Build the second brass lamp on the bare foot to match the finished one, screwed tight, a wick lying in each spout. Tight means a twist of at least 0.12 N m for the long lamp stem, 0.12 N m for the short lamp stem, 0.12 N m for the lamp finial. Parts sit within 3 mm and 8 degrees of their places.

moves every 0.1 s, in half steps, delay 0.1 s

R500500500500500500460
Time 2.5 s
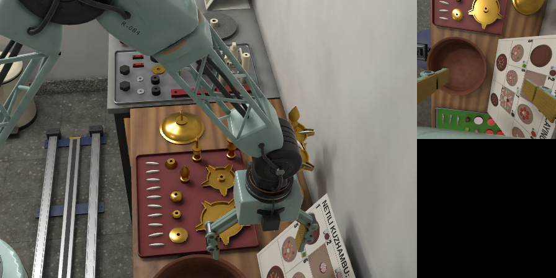C548 R526761397500600500600500509176e454584390

R493506507500504500460
R482516520500510500460
R466528536500516500500
R454536551500522500460
R443544560500526500460
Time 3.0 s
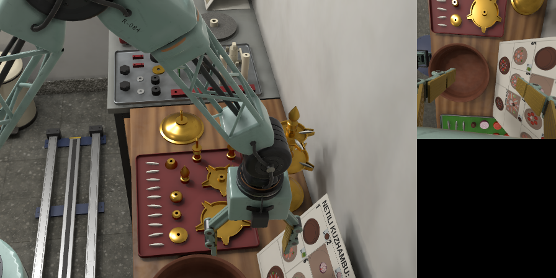C548 R521766402500600500600500500143e454584393

R438548563500530500460
R438548565502530500460
R438548565502530500460
R438550565502530502471
R438550565504530502500
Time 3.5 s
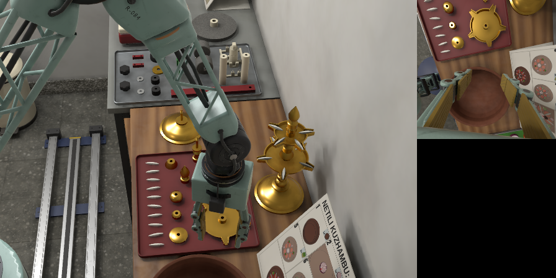C548 R505779419501600499596499472071e455587406

R438550565504530502500
R436550565502530500500
R440554566502530500500
R441554562504530502500
R450556553504528502500
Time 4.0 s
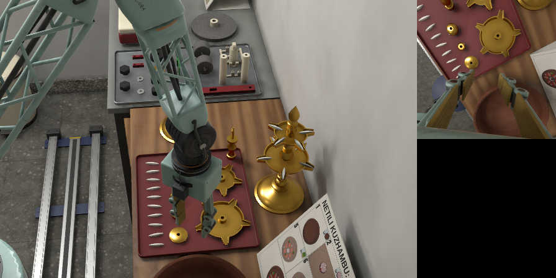C548 R489793437501600499584498446063e459593423

R459556544504524502500
R473548529502518500500
R484540514502512500500
R493524507
R498512502
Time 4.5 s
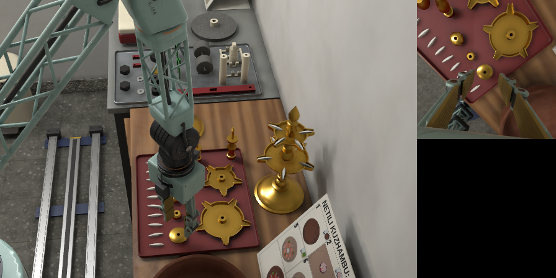C548 R481804445501600499574499432063e464603437

hold
hold
R500506500
R498528502
R498552504
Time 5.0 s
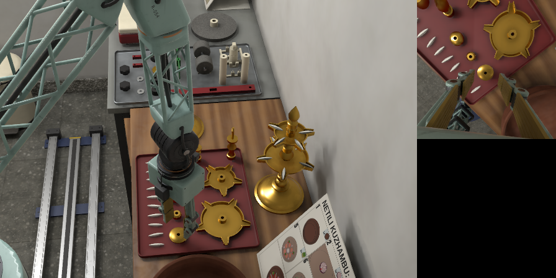C548 R480807445500600500573500432063e465605437

R498558504
R498546502
R498526500
R500514500
hold
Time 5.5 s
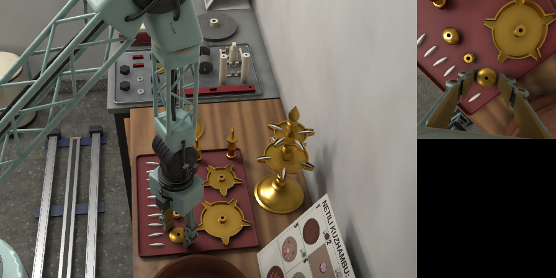C548 R480818446500600500573500432063e474616443

R500502500
hold
R500500500500502500480
hold
R500500500500500500500
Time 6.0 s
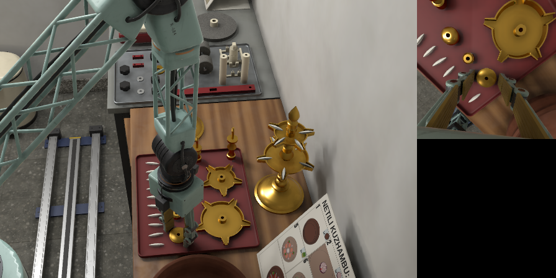C548 R480819446500600500573500432063e474616443

hold
hold
hold
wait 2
R500480502
R497458508
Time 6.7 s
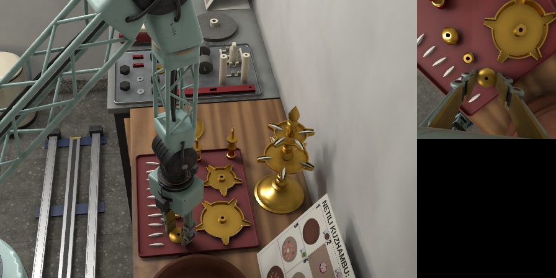C548 R480819446500600500573500432050e474616443

R493442527
R490438551
R483444575
R480450588
R481460598
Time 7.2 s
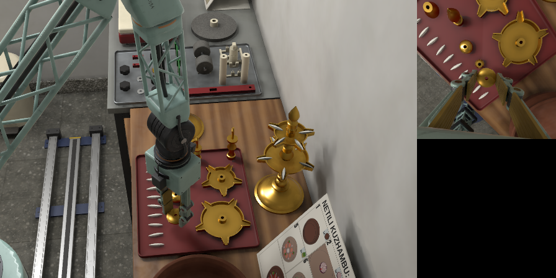C548 R478805456500600500573500432050e460604445

R478466602
R480470604
R482474605
R486476605
R490480608
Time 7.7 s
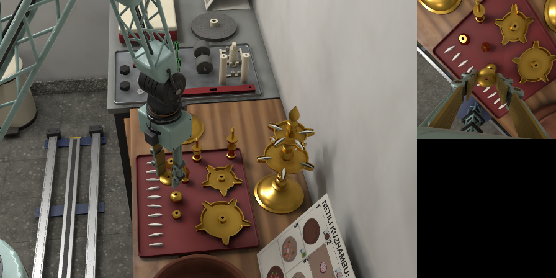C548 R473796482501600498573498432050e444599458

R496484608
R502488609
R510492608
R516492608
R520496607
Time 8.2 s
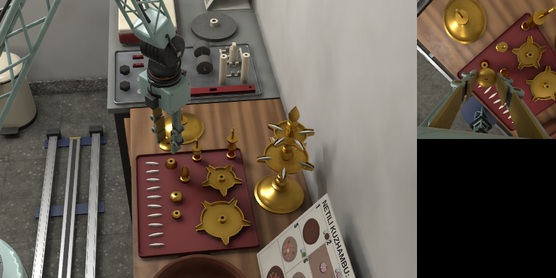C548 R472792508500600498573498432050e436603470

R522500605
R524502605
R527502602
R524504591
R521508579
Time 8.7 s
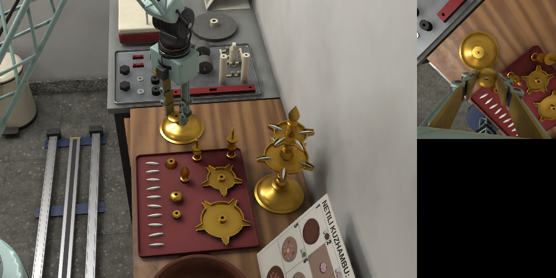C548 R478791538499600498573499432050e436613482

R514514556
R510516535
R504512515
hold
hold
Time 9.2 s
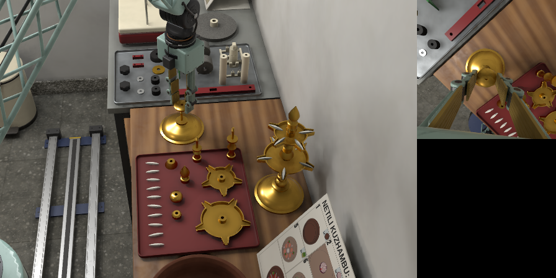C548 R482794552500600499573499432050e437620489

hold
R498512504
R495524506
R497526506
R498516502
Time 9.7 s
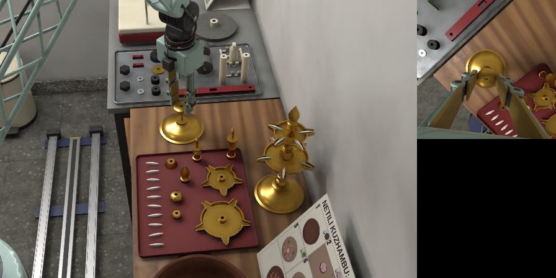C548 R481796552500600500573500432050e438622490

R500514500
R500520498
R500528498
R500530500
R500534502
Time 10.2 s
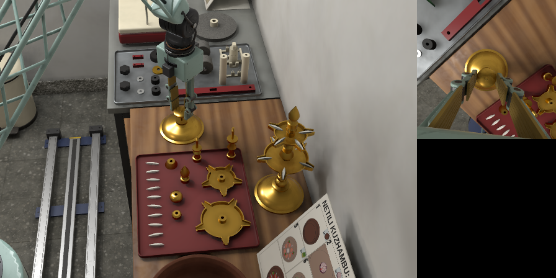C548 R481802552500600500573500432050e439625492

R500532500
R500524500
R500512498
R500506500
hold
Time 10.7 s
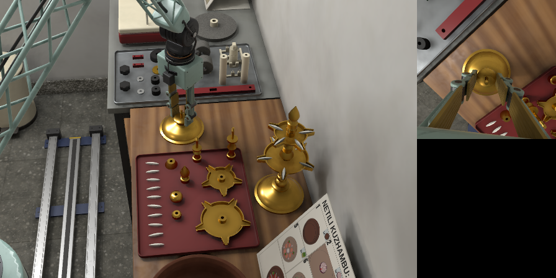C548 R481809552500600500573500432050e441630494

hold
R498502500500500500514
hold
hold
hold
hold
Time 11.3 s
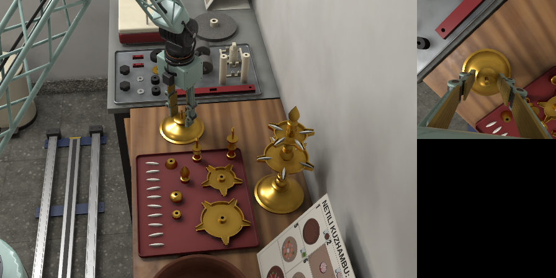C548 R481809552500600500573500432059e441630495

hold
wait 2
R502480500
R500460500
R496444496
R491442489
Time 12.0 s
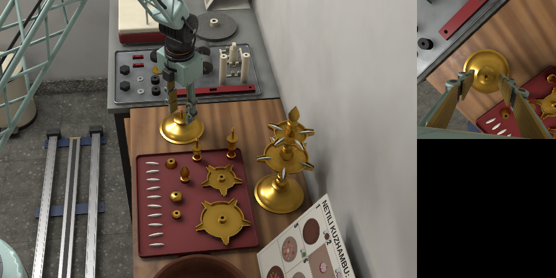C548 R481804552500600500573500432064e440627493

R481456470
R467472450
R455490433
R447498419500500502488
R446504411
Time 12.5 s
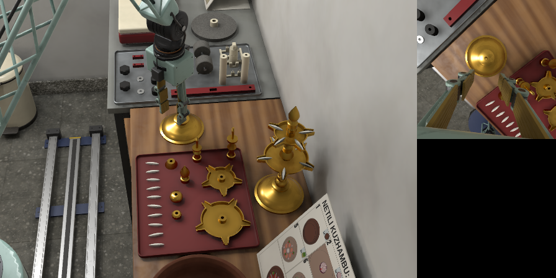C548 R473796540501600501573500432064e435615485

R450510408
R463512405
R477512401
R495510399
R510512398
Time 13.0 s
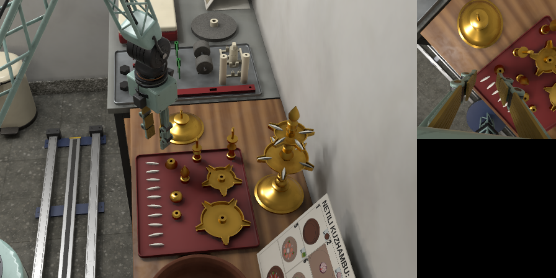C548 R463798515501600502573501432052e433606477

R525512402
R539512404
R547514409
R548518413
R541526426
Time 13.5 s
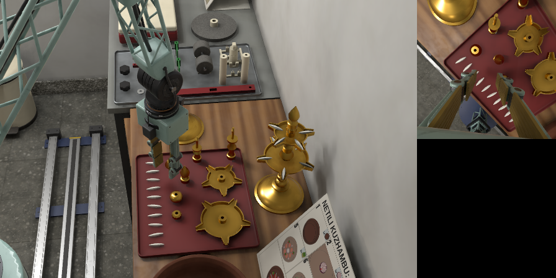C548 R472802489500600502573502432052e445604464

R533532441
R520536464
R510532481
R505518493496500498500
R502506498
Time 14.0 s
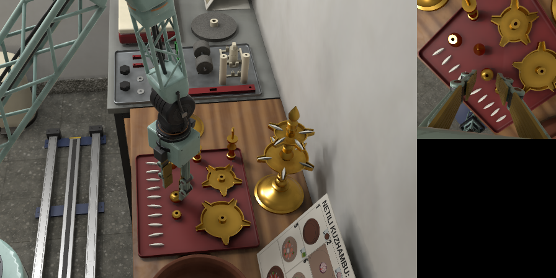C548 R478810478499600501573501432052e456610459

hold
hold
R500528500
R500552500
R500548502
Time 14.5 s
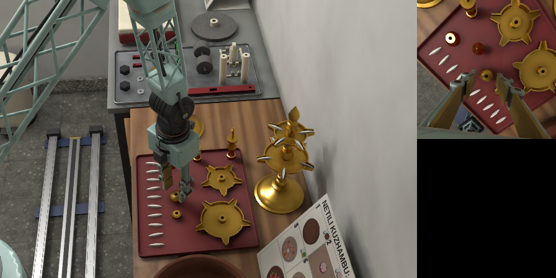C548 R478813478500600500573500432052e457612461

R498520500
R500502500
hold
hold
R500500500500500500480
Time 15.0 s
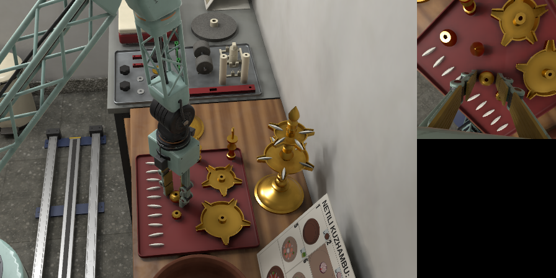C548 R478818478500600500573500432052e461617464

R500500500
hold
hold
hold
hold
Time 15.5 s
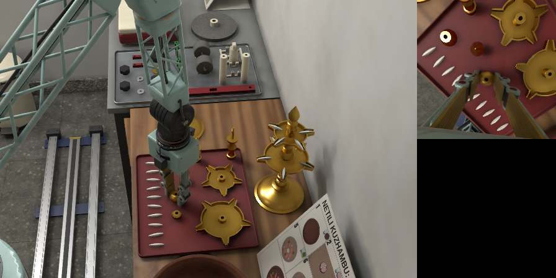C548 R478818478500600500573500432038e461617464

hold
R500502500500500500494
hold
hold
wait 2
R500480500
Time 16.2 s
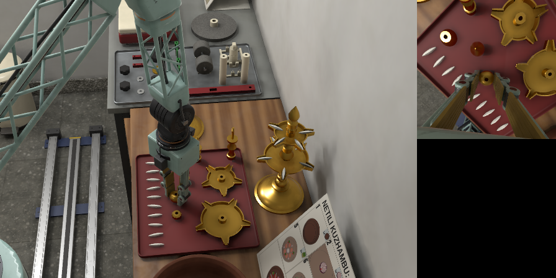C548 R478818478500600500573500432037e461617464

R500458504
R494432515
R490420531
R484420555
R479430574
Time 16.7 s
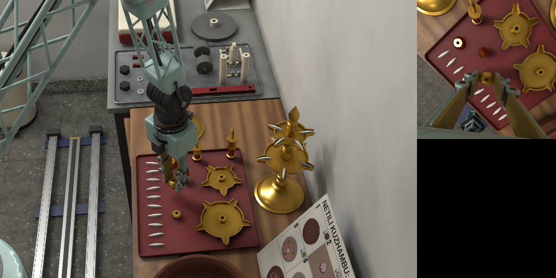C548 R476803483501600500573500432037e452607460

R478448588
R475458594
R479466600
R484470603
R496476604
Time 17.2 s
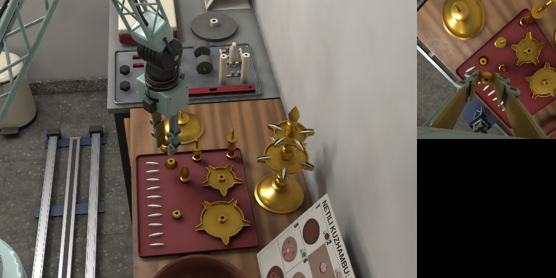C548 R470790507501600498573498432037e437600467

R506482605
R516488605
R527494602
R533502600
R535510597
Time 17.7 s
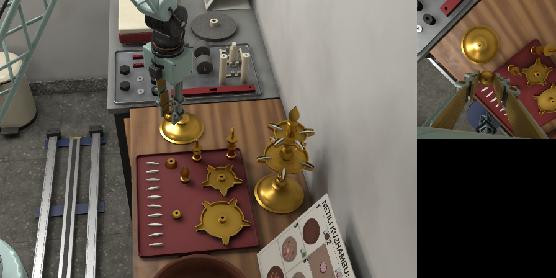C548 R474787534499600498573499432037e433606477

R535520584
R529530568
R517534542
R508532521
R502520504
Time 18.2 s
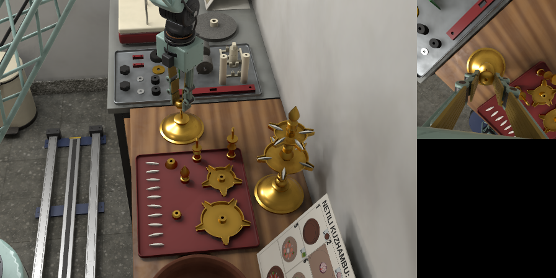C548 R481792552499600498573499432037e437620488

hold
R500498498
hold
hold
R500506500
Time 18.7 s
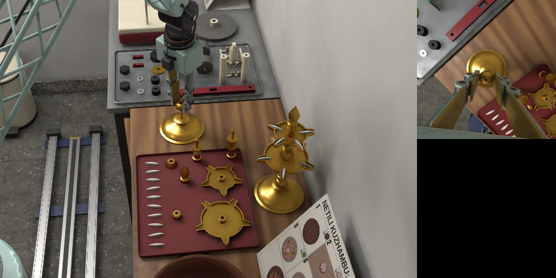C548 R481795552500600500573500432037e437620489

R500512500
R500520500
R500522500
R500526500
R500526498
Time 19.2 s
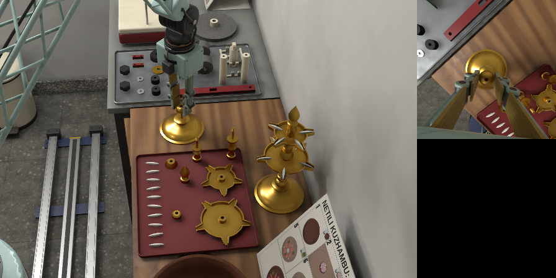C548 R481799552500600500573500432037e438623491

R500526500
R500524500
R500520500
R500512500
R500504500
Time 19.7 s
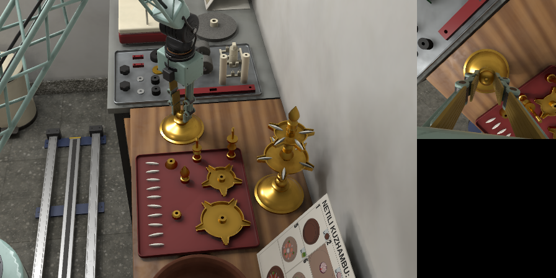C548 R481806552500600500573500432037e440627493

hold
hold
R500502500500500500514
hold
hold
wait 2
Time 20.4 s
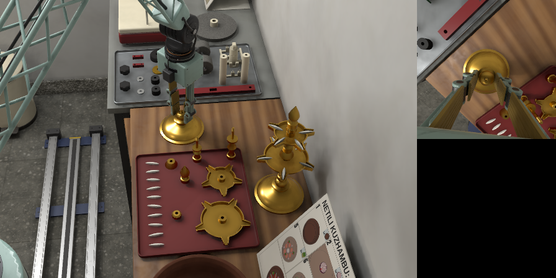C548 R481806552500600500573500432052e440628493

hold
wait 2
R500480500
R500460498500498500500
R507442493500492500500
R518438486500482500500
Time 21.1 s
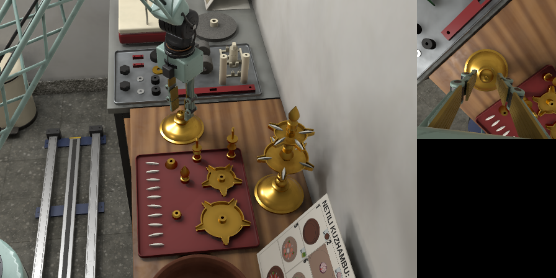C548 R481802552500600500574500432052e439625492

R533440474500474502500
R545448461498468502496
R555458456498466500500
R556464454498464500500
R558468452500464500500
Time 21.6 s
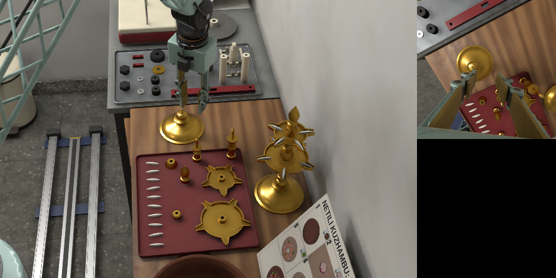C548 R492786543500600500589500455048e441616481

R560474450498466500500
R560476450498466500500
R560476450498466500500
R562480449498464500500
R560484448498466498500
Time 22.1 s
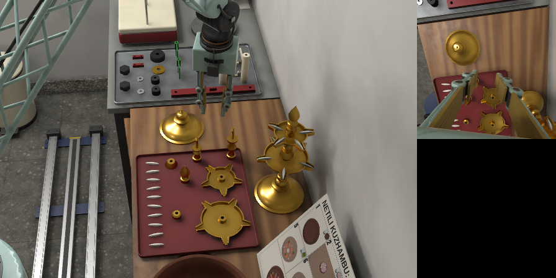C548 R506780531499600501599501484048e448612471

R558492452498468498500
R551502458498472498500
R535516472498480498500
R520522484498488498500
R507516495
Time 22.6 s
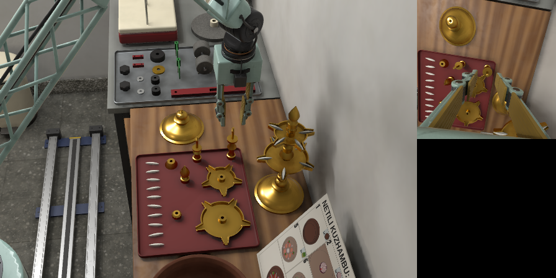C548 R520779520499600500599501511048e456613464

hold
hold
R500500500500500500500
R500500500
hold
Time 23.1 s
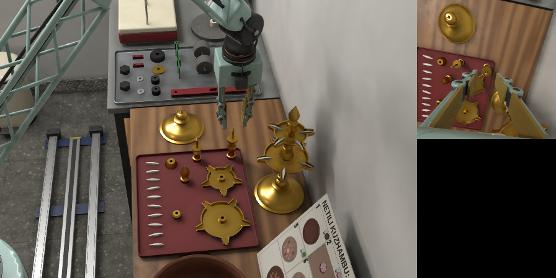C548 R521781519500600500599500514048e457614464

hold
hold
R500532500
R500562502
R500576502
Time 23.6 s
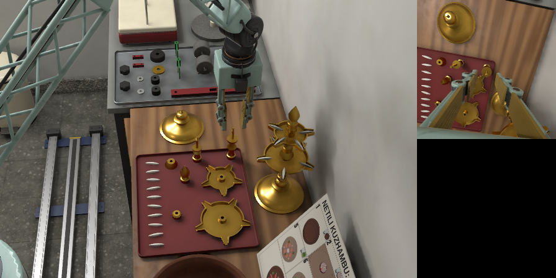C548 R521783519500600500599500514048e458615464

R500564500
R500552498
R500546500
R498530500
R500514500
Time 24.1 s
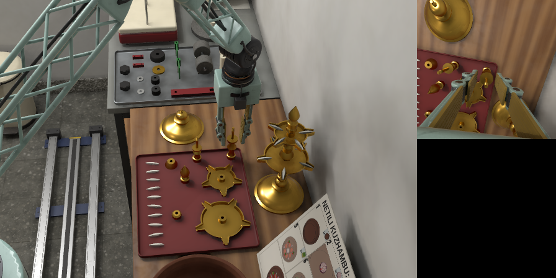C548 R521801519499600500599501514048e464625470

hold
R500502500
R500500500500500500460
R500500500500500500460
R500500500500500500460
R500500500500500500460
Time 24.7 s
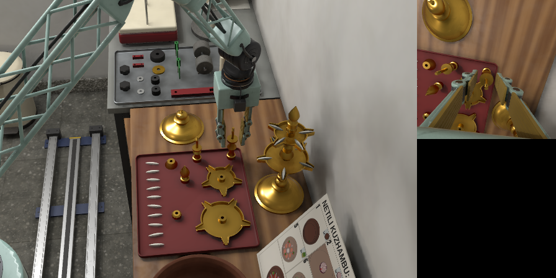C548 R521802519500600500599500514048e464626470

R500500500500500500466
hold
hold
hold
R500478500
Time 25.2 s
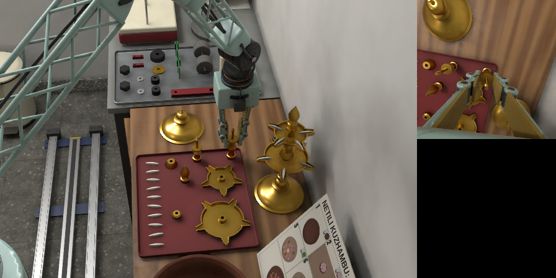C548 R521802519500600500599500514032e464626470

R498456502500498500500
R487434511500488500500
R473428525500476500500
R455434537498468500500
R444444546498464500500
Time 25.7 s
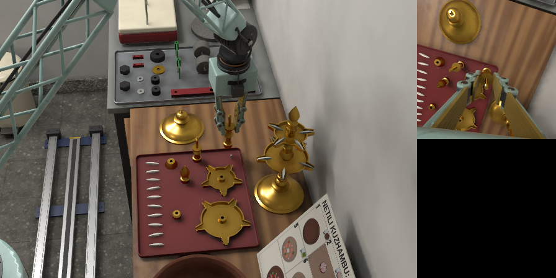C548 R517788523500600500597500525032e459618468

R438458551500462502500
R436464553500460502500
R433468555500460502500
R431472557500462502500
R431474557502462502500
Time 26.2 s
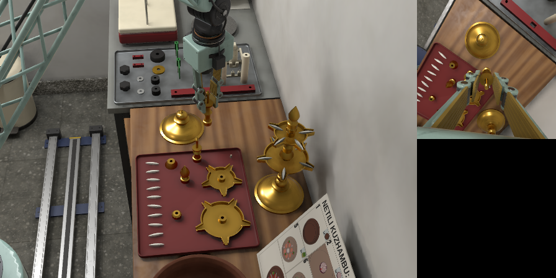C548 R500778537501600499581500558032e445611473

R433480557502462502500
R435490555502464502500
R440502550502468502500
R458514533502476502500
R478522520502486502500
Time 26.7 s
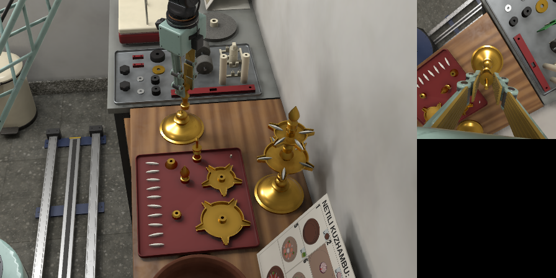C548 R484775550501600499560500580032e433610480

R493516507502494502500
R498506502
hold
hold
R500504500
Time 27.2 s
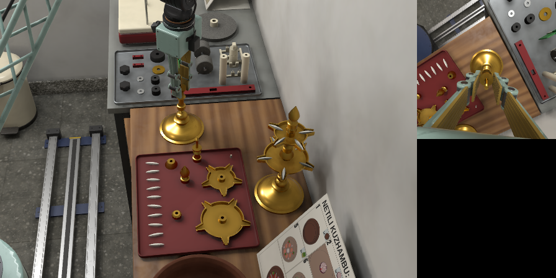C548 R481779552500600500555500584032e433611483

R500510500
R502516500
R500516500
R500514500
R500510500
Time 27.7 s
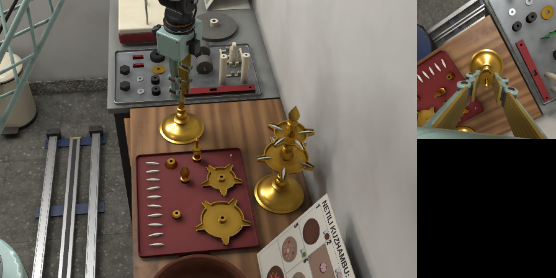C548 R481782552500600500555500584032e434613484

R500504500
hold
hold
R500502500500532500500
R500502500500566500500
R500502500500580500500
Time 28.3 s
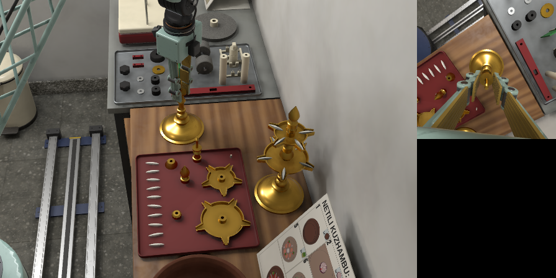C548 R481783552500600500557500582032e434614484

R500502500500580500500
R500502500500580500500
R500502500500580500500
R500502500500580500500
R500502500500580500500
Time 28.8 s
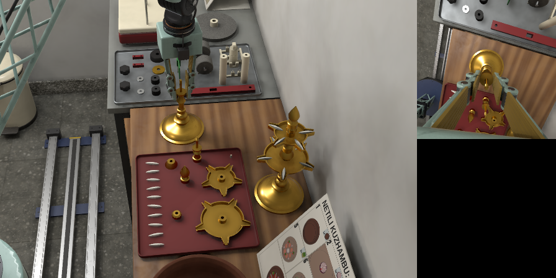C548 R481783552500600500597500522032e434614484

R500502500500580500500
R500502500500580500500
R500502500500580500500
R500502500500580500500
R502502500500580500500
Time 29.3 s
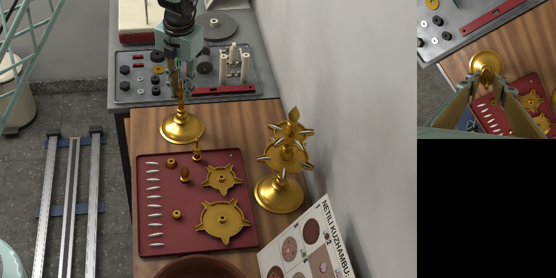C548 R481783552500600500582500443032e434614484

R502502500500580500500
R500502500500580500500
R500502500500580500500
R500502500500580500500
R502502500500580500500
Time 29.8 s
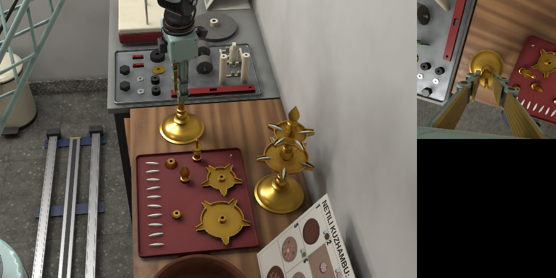C548 R481783552500600500521500402032e434614484

R502502500500580500500
R500502500500580500500
R500502500500580500500
R500502500500580500500
R502502500500580500500
